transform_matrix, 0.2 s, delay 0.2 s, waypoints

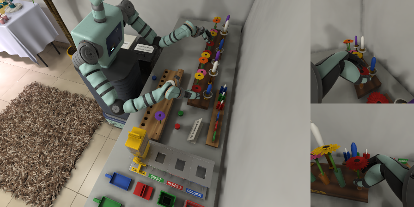R 657 -109 103, 15 70 -70, 98 -21 0, 28, tips 13 19 105, 17 60 106, 4 60 106. L 660 284 189, 71 -5 -70, -7 -100 0, 29, tips 12 -19 105, 18 -60 106, 3 -60 105. Base. Camera 693 -711 898, -25 49 -84, 94 35 -7
right matrix: 0.145 0.978 0.153 0.657 0.683 -0.210 0.699 -0.109 0.716 0.003 -0.698 0.103; gripper: 0.028; thumb: 0.013 0.019 0.105; index: 0.017 0.060 0.106; middle: 0.004 0.060 0.106
left matrix: 0.698 -0.070 0.713 0.660 -0.047 -0.998 -0.053 0.284 0.715 0.003 -0.700 0.189; gripper: 0.029; thumb: 0.012 -0.019 0.105; index: 0.018 -0.060 0.106; middle: 0.003 -0.060 0.105
base: 0.000 0.000 0.000

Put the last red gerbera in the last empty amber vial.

right matrix: 0.136 0.979 0.154 0.653 0.694 -0.205 0.691 -0.122 0.708 0.013 -0.707 0.116; gripper: 0.029; middle: 0.004 0.061 0.105
left matrix: 0.689 -0.071 0.721 0.660 -0.048 -0.997 -0.053 0.283 0.723 0.002 -0.691 0.189; thumb: 0.013 -0.019 0.105
